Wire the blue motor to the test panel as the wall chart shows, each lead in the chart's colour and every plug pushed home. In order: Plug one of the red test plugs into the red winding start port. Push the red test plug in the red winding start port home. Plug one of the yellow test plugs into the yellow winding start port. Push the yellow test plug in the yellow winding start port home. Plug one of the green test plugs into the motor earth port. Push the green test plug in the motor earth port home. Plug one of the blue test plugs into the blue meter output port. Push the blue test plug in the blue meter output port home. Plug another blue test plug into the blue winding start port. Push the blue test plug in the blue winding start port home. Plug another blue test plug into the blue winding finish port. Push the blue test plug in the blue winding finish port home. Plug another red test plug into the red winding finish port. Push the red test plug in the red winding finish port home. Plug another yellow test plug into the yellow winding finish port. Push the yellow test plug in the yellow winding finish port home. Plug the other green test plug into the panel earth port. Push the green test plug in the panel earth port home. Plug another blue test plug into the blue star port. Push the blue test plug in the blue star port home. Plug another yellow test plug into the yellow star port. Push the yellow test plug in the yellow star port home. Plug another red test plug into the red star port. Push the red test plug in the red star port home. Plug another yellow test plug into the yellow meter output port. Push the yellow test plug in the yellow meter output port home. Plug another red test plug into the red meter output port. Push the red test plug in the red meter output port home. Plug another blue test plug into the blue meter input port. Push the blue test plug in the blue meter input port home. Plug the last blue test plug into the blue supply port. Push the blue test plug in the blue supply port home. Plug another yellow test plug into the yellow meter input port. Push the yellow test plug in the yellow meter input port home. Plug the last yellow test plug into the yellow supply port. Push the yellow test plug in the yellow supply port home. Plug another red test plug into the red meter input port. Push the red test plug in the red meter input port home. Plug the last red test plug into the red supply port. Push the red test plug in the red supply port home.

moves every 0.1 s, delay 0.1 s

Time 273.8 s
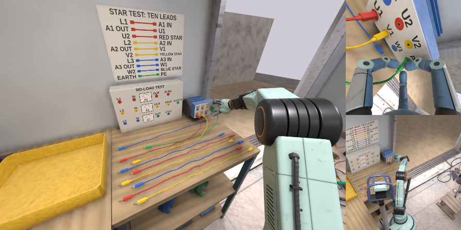C532 R570595419464562570561458568018t500481633i512507630m483509633e561537297 E476530

R502502495495505499500
Ri501501501
hold
hold
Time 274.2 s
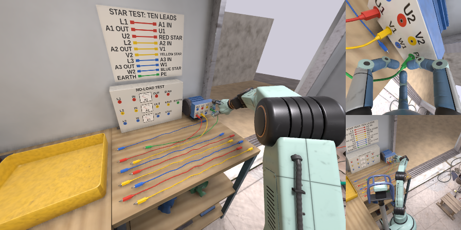C532 R571595417469567568564462566019t500482632i515509632m485509633e559535295 E476530

Rt500505500i497498501m504498500
hold
Ri496497500m504498500
Rt500504500i495497500m504498500
Rt500504500i495497500m504498500
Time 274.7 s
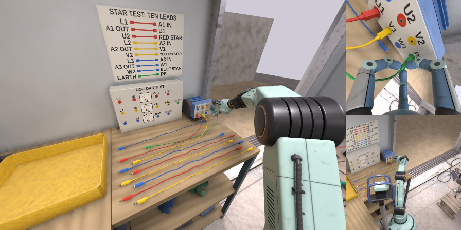C532 R571595417469567568564462566011t500487632i512507633m488507633e559535295 E476530

Rt500504500i495498500m504498500
Rt500504500i500500499m500500499
Rt500501499i496498497m504498497
Rt500505496i492495493m509495493
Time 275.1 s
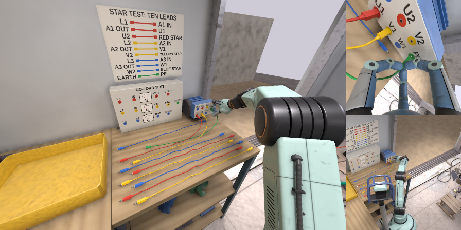C532 R571595417469567568564462566006t500490633i509506634m490506634e559535295 E476530

Ri492495495m508495495
Ri492496495
R499501502t500506496i493496496m509495494
R498501505i493496496m510495493
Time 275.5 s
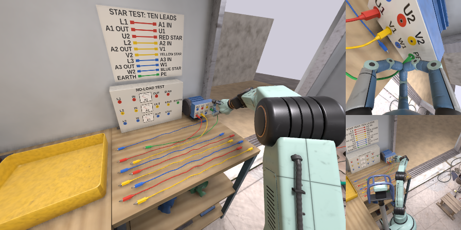C532 R571595417469567568564462566003t500490633i507504631m490505633e559535295 E476530

R496500507t500507495i494496496m510494493
R495500510
R495501510t500508495i493496495m511493492
R495502510t500509494m512493491
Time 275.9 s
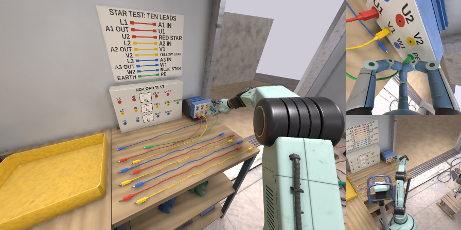C532 R570595419469567568564462566001t500489632i504502630m491505632e559536297 E476530

R496501508
Ri492496494m513493491
hold
R495502507
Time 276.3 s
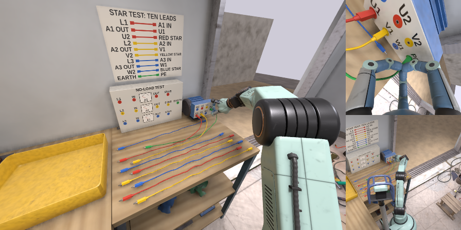C532 R570595420469567568564462566002t500489632i504502629m490505632e559537298 E476530

Rt500510494i492496494
R496502506t500506496i496498497m509496494
R497502505t500499499i504503501m501500498
R498502502t500494500i510507503m495504500
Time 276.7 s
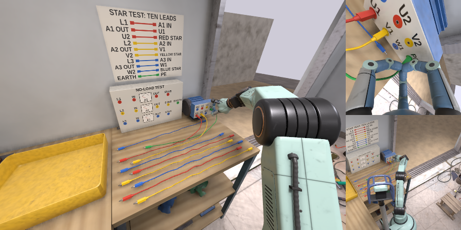C532 R570595420469567568564462566002t500489632i504502629m490505632e559537297 E476530

R499502499t500493501i512507504m494505501
R500501496t500494502i512508505m493505502
R502499494t500498501i507504503m497502501
R504497492i502501501
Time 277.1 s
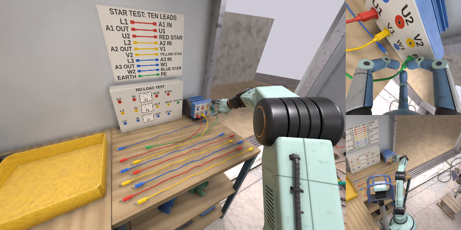C532 R570595418469567568564462566020t500482632i515509632m485509632e559536296 E476530

R503495490i499499500
R498491487499497500500
R489488484499494499500
R475490482499489499500
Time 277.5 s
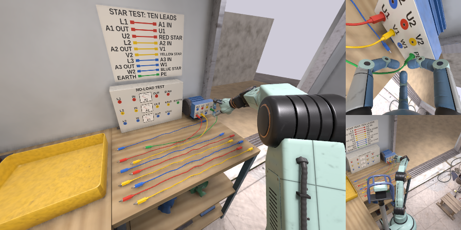C532 R570592413468567567562462568020t500482633i516509633m484509632e559533293 E476530

R461492480498485499500
R452496479498483499500
R447498479498481499500
R447500479498481499500
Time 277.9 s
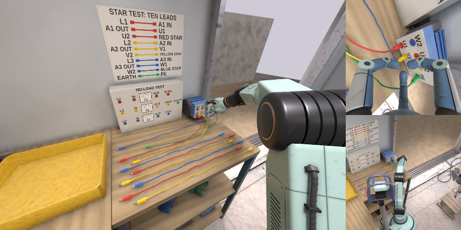C532 R552590404455569557545462581020t500482633i515509633m484509632e555530288 E476530

R447501479498481499500
R446502479498481499500
R447504479498482499500
R446505479498481499500
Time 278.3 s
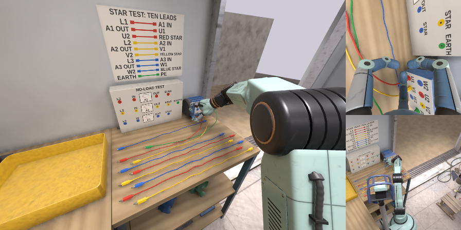C532 R528590394443571541520464591020t500482633i515509633m484509632e550528285 E476530

R446505478499481498500
R447506479499482498500
R447507479499482499500
R447507479499482499500
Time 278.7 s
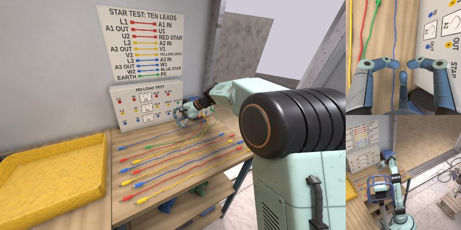C532 R505593384437574523494465593020t500482633i515509633m484509632e545528285 E476530

R447508479499482498500
R446508478499482498500
R447509479499482499500
R447509479500482499500
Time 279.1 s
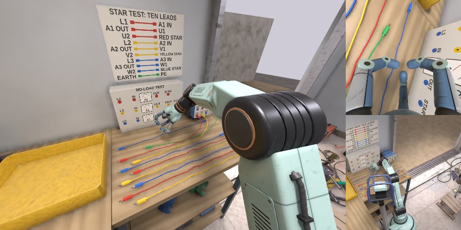C532 R481596374435576505467466588020t500482633i515509633m484509632e539531287 E476530

R448509479500482499500
R447509478500481499500
R448509479500481498500
R450509480500482498500
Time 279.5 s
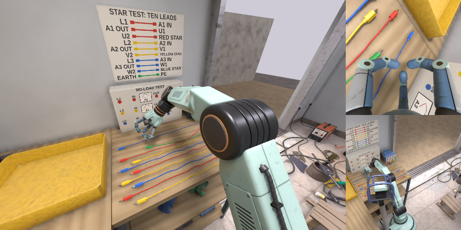C532 R458601364438578487443468576020t500482633i515509633m484509632e531536293 E476530

R454508481501483499500
R465506486501487500500
R477504491500492500500
R489502496500496500500
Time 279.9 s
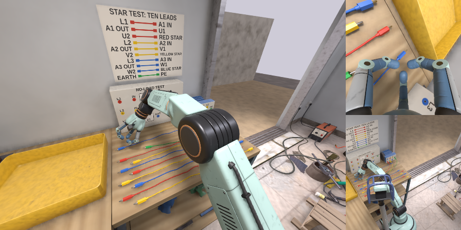C532 R440604357445579475427469561020t500482633i515509633m484509632e520545298 E476530

hold
hold
hold
hold
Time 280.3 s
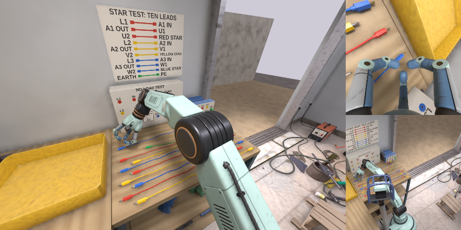C532 R439604356445579473426469559020t500482633i515509633m484509632e518547299 E476530

R497505498
R493511495
R489517493499499500500
R488520494
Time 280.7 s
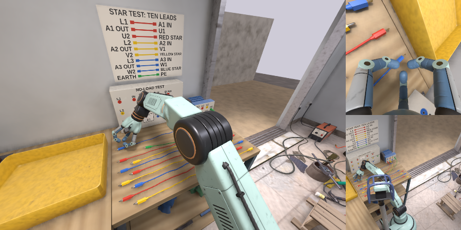C532 R437607355445579473426469559020t500482633i515509633m484509632e518547299 E476530

R491519495500499500500
R495515497
R498510499
R500507500
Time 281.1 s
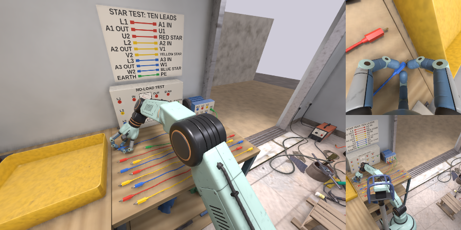C532 R433615353446579472425469558020t500482633i515509633m484509632e515549300 E476530

hold
Rm500499500
Rm500498500
Rt500498501
Rt500504501i496497500m503496500
hold
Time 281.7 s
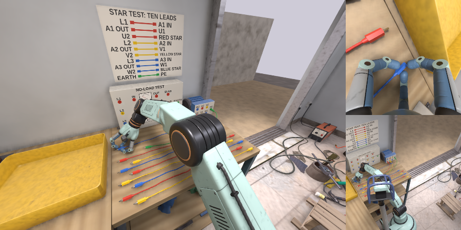C532 R433615353446579472425469559018t500483632i515509633m486510632e515549300 E476530

Ri495498500m503497501
Rt500504500i495498500m503497500
Rt500499500i495498500m499499500
Ri496497500
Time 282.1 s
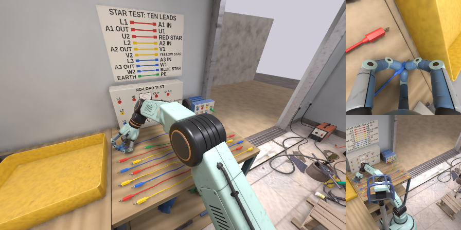C532 R433615353446579472425469558009t500487633i510506633m489508633e515549300 E476530

Rt500500499i500499499m500498499
Rt500503499i497498498m504497498
Rt500505498i496498497m505496497
R499500500
R500495501
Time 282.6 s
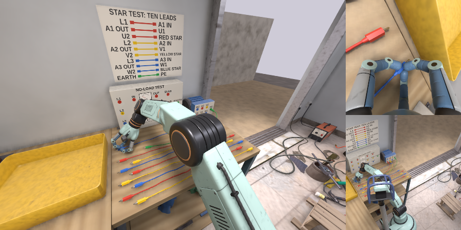C532 R433615353446579472425469558008t500487633i508504632m489508633e515549300 E476530

R502485502i499500500
R505476503t500503498i501501501m504496497
R507475503
R506479502m504495497
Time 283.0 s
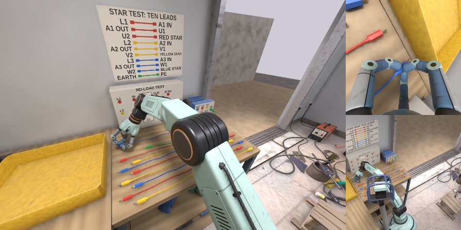C532 R435608354445579472425469558007t500487633i506504631m489508633e516548299 E476530

R503488501
hold
hold
hold
R495496497500503500500
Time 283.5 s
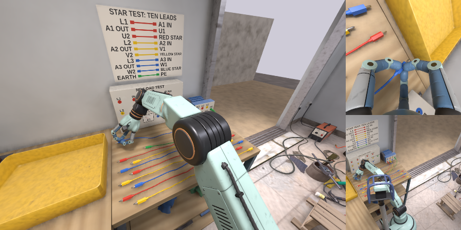C532 R436604354446579472425469558007t500487633i507504631m489508633e517547299 E476530

R489491494500506500500
R482484489500511500500
R476480486500516500500
R471477483500519500500
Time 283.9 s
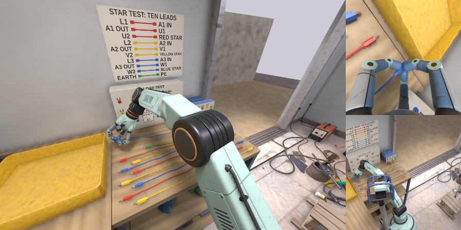C532 R431600352443579477431469565007t500487633i507504631m489508633e517544295 E476530

R469478481501520500500t500504497i500500501m504494496
R470483481501522500500
R472489482500523500500t500505497m504493495
R477492485500522500500
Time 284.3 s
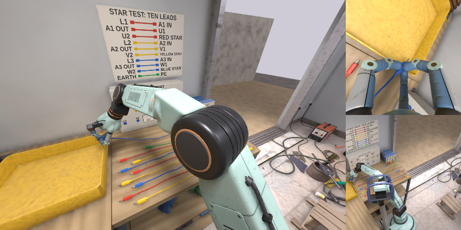C532 R418591345439579496453469583007t500487633i507504632m489508633e517537285 E476530

R486494491500519501500
R503493503501516501500t500504497m504494496
R520493515501515501500m503495496
R534495526500517502500
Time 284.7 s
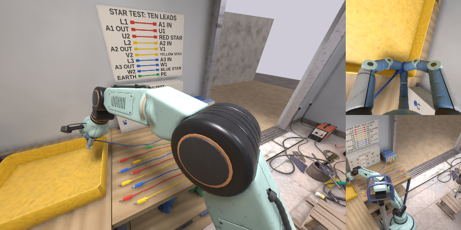C532 R413588342440579514479468592007t500487633i507504632m489508633e518532279 E476530

R542498532500519502500
R546502535501520501500
R548505536501520501500m504495496
R547507536501519501500i500499500m505494496
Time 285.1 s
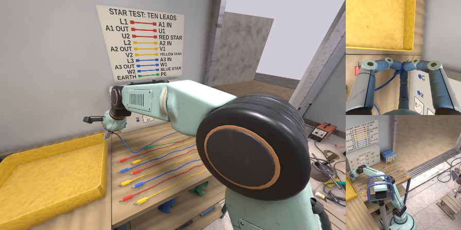C532 R430587355444577530507467594007t500487633i507505632m488508633e527528276 E476530

R546509535501519500500
R546512535501519500500t500505497
R546513535501519500500
R546514535501519500500
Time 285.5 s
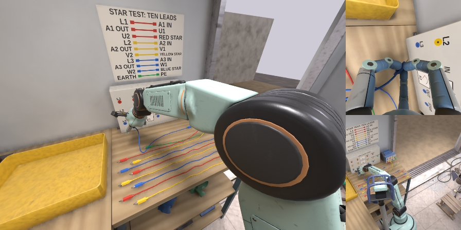C532 R451591371453575546533467588007t500487633i507504632m488508633e532526275 E476530

R546514535501519501500
R546514535502520501500
R544514535502519500500
R534513532501516500500
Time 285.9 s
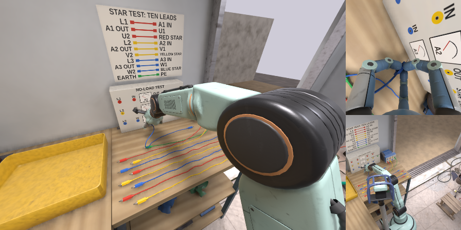C532 R471596387466574559558467575007t500487633i507504632m488508633e533527277 E476530

R523510528501512500500
R511506520501507499500
R503503513
Rt500504497m504494496
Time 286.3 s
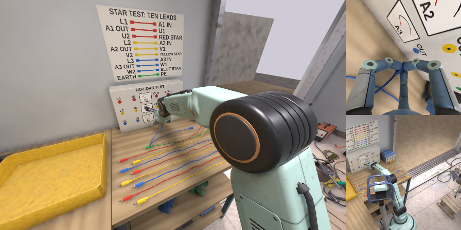C532 R482600399477573564570466563007t500487633i507504632m488508633e532530283 E476530

R499500502t500503497m503495496
hold
Ri500500501
Rm504495497
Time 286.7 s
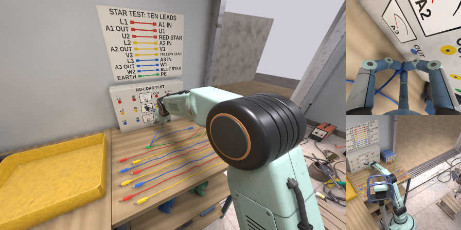C532 R482601401478573565570466563007t500487633i507504632m488508633e532531285 E476530

hold
R498500504502497500500
R496500508503494501500
R495500511502494501500
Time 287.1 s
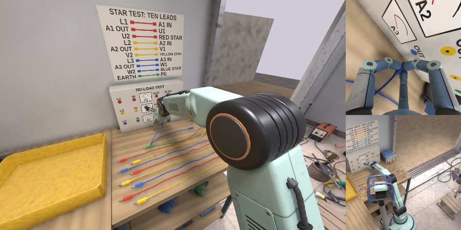C532 R481601401477572565569465563008t500487633i508504633m488507633e532531285 E476530

R495500511502496500500
R496500508
R497500505
hold
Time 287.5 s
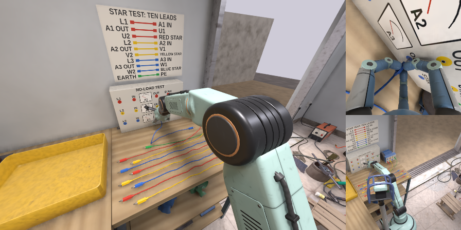C532 R479601405472570565565464567008t500487633i508504633m488507633e531533288 E476530

R499500502
Rt500505497i500499499m505496496
Ri499499499m506496496
hold
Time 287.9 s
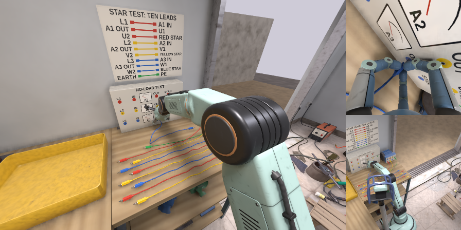C532 R479601406472570565565464567008t500486633i507504633m488507633e531534288 E476530

R501500497
R503500494
R504499491t500504498i500501500m505496496
R505500490m504496497
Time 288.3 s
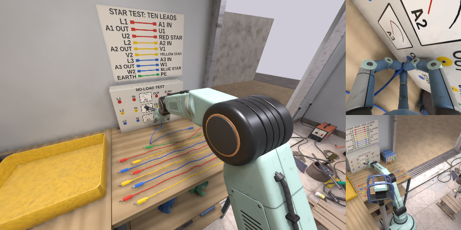C532 R480601405472570566565463567007t500487633i507504632m488507633e531533287 E476530

hold
R500500500
hold
hold
